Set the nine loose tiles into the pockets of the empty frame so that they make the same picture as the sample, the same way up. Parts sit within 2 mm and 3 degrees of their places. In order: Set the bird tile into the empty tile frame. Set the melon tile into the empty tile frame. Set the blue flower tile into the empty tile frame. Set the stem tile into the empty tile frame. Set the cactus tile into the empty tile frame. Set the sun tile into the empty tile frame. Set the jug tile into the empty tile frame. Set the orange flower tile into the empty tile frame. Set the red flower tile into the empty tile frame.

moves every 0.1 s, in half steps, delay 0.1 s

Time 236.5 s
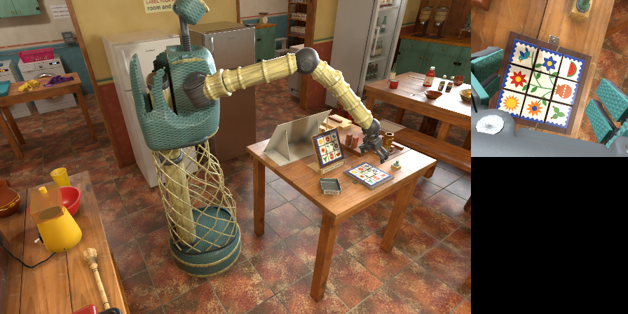C533 R682720581536591522551500414112e574584572

hold
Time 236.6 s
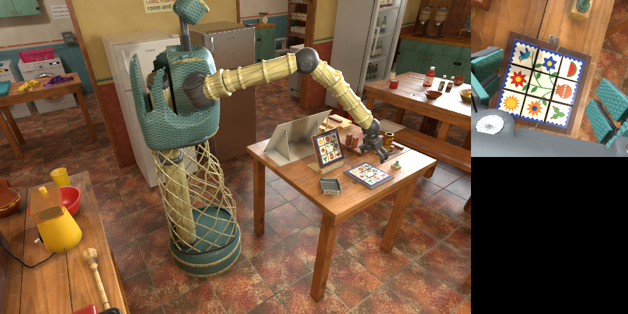C533 R682720581536591522551500414112e574584572

done
